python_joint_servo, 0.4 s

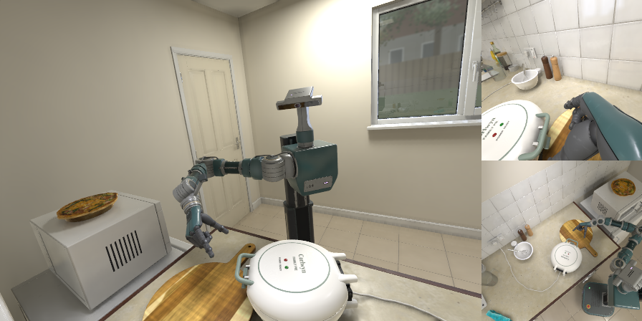R joints 86 124 -84 114 126 -42 18, 360 -455 188, 34 63 -69, 89 -46 2, 72, tips 15 -12 123, 15 106 124, 6 44 75, -10 40 66, -21 39 60. Torso joints 689. Camera 970 -439 586, -96 14 -25, 18 97 -14
arm.servo_j([1.493, 2.170, -1.465, 1.986, 2.207, -0.735, 0.316])
arm.gripper.move(0.072)
arm.move_thumb(0.015, -0.012, 0.123)
arm.move_index(0.015, 0.106, 0.124)
arm.move_middle(0.006, 0.044, 0.075)
arm.move_ring(-0.010, 0.040, 0.066)
arm.move_little(-0.021, 0.039, 0.060)
torso.move(0.689)

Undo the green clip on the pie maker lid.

arm.servo_j([1.502, 2.137, -1.524, 1.965, 2.213, -0.709, 0.275])
arm.gripper.move(0.054)
arm.move_thumb(0.015, 0.001, 0.124)
arm.move_index(0.015, 0.093, 0.125)
